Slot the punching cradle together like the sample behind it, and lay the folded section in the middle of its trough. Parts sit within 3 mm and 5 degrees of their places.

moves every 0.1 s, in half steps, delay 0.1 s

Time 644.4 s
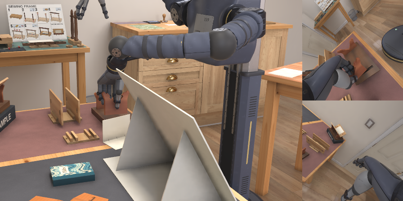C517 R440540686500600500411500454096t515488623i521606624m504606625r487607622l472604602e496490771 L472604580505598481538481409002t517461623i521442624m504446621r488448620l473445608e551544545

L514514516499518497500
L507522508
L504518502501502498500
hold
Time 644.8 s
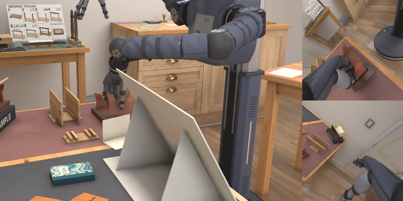C517 R440540686500600500411500454096t515488623i521606624m504606625r487607622l472604602e496490771 L476606584504598479524479405002t517461623i521442624m504446621r488448620l473445608e550545546

hold
hold
L498502499499502497500
L498506499499502493500
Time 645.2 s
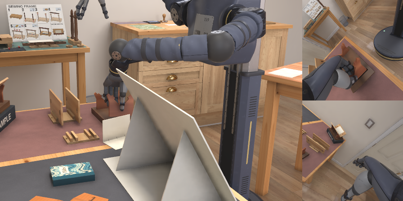C517 R440540686500600500411500454096t515488623i521606624m504606625r487607622l472604602e496490771 L476607584504598480524479405002t517461623i521442624m504446621r488448620l473445608e550546546

L498510499498502490500
L500510500
L500510500499500497500
L502508501500500496500
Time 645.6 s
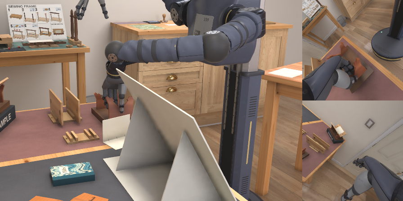C517 R440540686500600500411500454096t515488623i521606624m504606625r487607622l472604602e496490771 L476609584509597479521477405002t517461623i521442624m504446621r488448620l473445608e547546548

L504504502503500495500
L502502501505500496500
L498502499506500497500
L497502501507500499500
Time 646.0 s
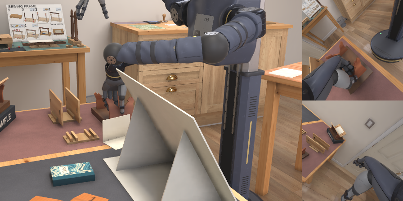C517 R440540686500600500411500454096t515488623i521606624m504606625r487607622l472604602e496490771 L476610584512597481521479405002t517461623i521442624m504446621r488448620l473445608e547547548

L499500502508500502500
L501502498512500504500
L503504495515500506500
L504506493518500509500
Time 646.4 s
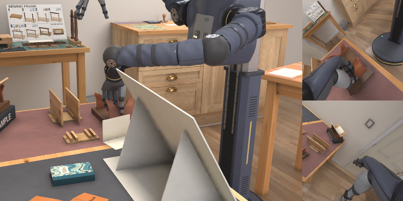C517 R440540686500600500411500454096t515488623i521606624m504606625r487607622l472604602e496490771 L476611584511599488521486403002t517461623i521442624m504446621r488448620l473445608e547549548

L505508491520500510500e523514490
L507510490518500509500
L506512492514500507500
L505514496509500505500
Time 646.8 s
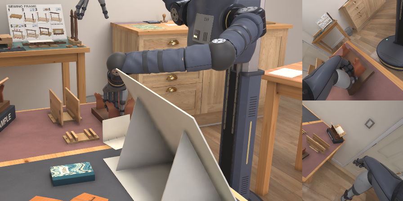C517 R440540686500600500411500454096t515488623i521606624m504606625r487607622l472604602e496489771 L476612582504600501521500402002t517461623i521442624m504446621r488448620l473445608e552552546

L501508498
L500504500
hold
hold
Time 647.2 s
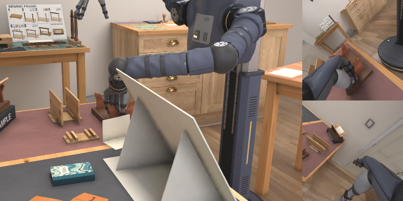C517 R440540686500600500411500454096t515488623i521606624m504606625r487607622l472604602e496489771 L476614582503600504521503402002t517461623i521442624m504446621r488448620l473445608e553554546

Lt502484494i499508497m500506497
L500498500t501493498i500504499m500503499
Lt500501500i500499500m500499500r500499500
Lt500502500i500498500m500498500r500498500l500498500
Lt500503500i500497500m500497500r500496500l500496500
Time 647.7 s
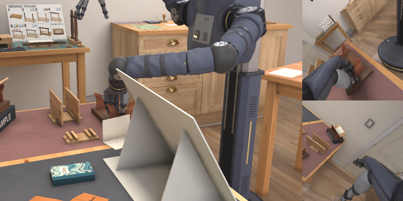C517 R440540686500600500411500454096t515488623i521606624m504606625r487607622l472604602e496489771 L476614582503600504521503402005t517463624i521441624m504445622r488447620l473445609e553554546

Lt500503500i500496500m500496500r500495500l500495500
Lt499512500i500489501m500488502r500490501l499489501
Lt499512501i500491501m500489503r500489501l500490501
Lm500491503r500488501l500489501
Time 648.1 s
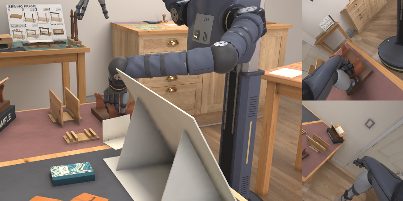C517 R440540686500600500411500454096t515488623i521606624m504606625r487607622l472604602e496489771 L476613582503600504521503402021t516470624i521433625m504436623r488439620l472436609e553554546

Lt499505500i500498500m500495501r500491501l500492500
L500496500t499501500i500501500m500499501r500496501l500496500
L500478500i500501500
L500456500t500499500
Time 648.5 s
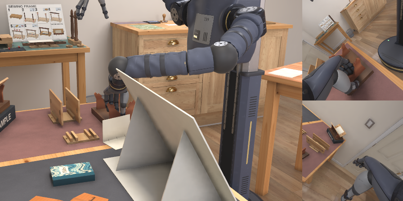C517 R440540686500600500411500454096t515488623i521606624m504606625r487607622l472604602e496489771 L476613582503600504521503402032t515477624i521430625m504430625r488429622l473427610e553554546

L500432500
L500420500
L495432502500494500500m500499500e498468495
L487456507501486498500e499476497
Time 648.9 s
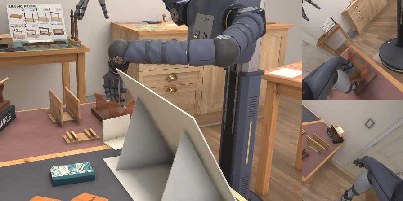C517 R440540686500600500411500454096t515488623i521606624m504606625r487607622l472604602e496489771 L476598582502600504522503402031t515476624i521431625m504431625r488429622l473427610e554549544

L477476510500476500500e498486499
L468488513500470500500e497492501
L465494516499466502500e497494501
L462494516499462502500e497492501
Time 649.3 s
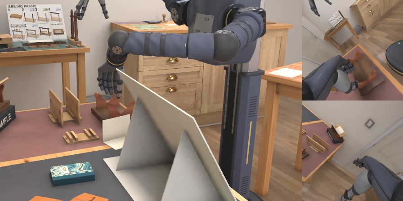C517 R440540686500600500411500454096t515488623i521606624m504606625r487607622l472604602e496489771 L471594584502600504540503408031t515476624i521431625m504430625r488429622l473427610e553545544

L462494516501462503500e495490502
L462494516499462502500e492486503
L462494516499462502500e489482503
L462492516499460502500e488486505
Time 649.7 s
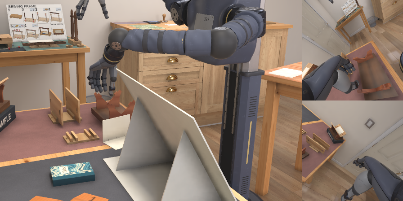C517 R440540686500600500411500454096t515488623i521606624m504606625r487607622l472604602e496489771 L463593588500600504564503423031t515476624i521431625m504430625r488429622l473427610e552543545

L461492518499460502500e485484508
L461496518499462502500e478480511
L462498516499462502500e481478510
L462500516499462502500e475476514
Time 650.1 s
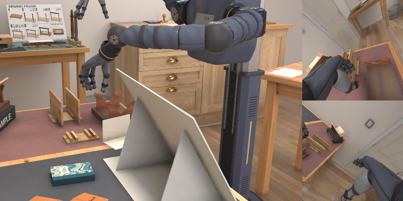C517 R440540686500600500411500454096t515488623i521606624m504606625r487607622l472604602e496489771 L454591592498600503583503444031t515476624i521431625m504430625r488429622l473427610e548539547

L462502516499462502500e474482516
L459500517499460502500e468482522
L462504516499460502500
L462504516499460502500
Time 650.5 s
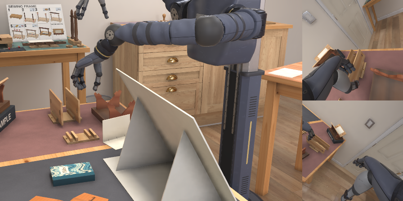C517 R440540686500600500411500454096t515488623i521606624m504606625r487607622l472604602e496490771 L446592595497600502595504470031t515476624i521431625m504430625r488429622l473427610e542535550

L462504516499462502500
L462506516499462502500
L460504515499460502500
L462504516499462502500
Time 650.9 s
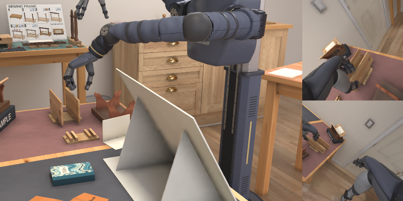C517 R440540686500600500411500454096t515488623i521606624m504606625r487607622l472604602e496490771 L438593598496600500600504498031t515476624i521431625m504430625r488429622l473427610e534534557

L468504515499466502500
L474506511499472502500
L483514507499482502500
L493518505
